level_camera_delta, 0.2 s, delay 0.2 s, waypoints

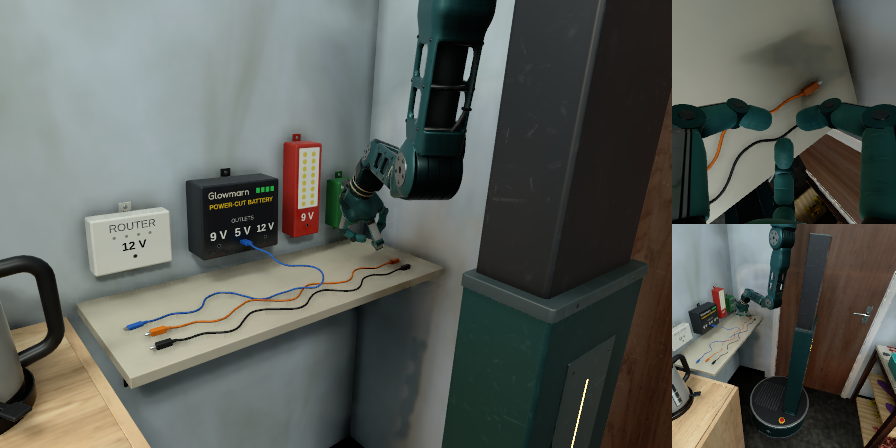R 106 362 1085, 31 87 38, 94 -22 -26, 26, tips 0 -21 136, 18 10 136, -18 11 136. Base. Camera 433, 1 29 96, 100 -5 0

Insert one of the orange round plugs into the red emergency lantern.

R544529523497525500501t500499500i500501500m500500500 B500500500
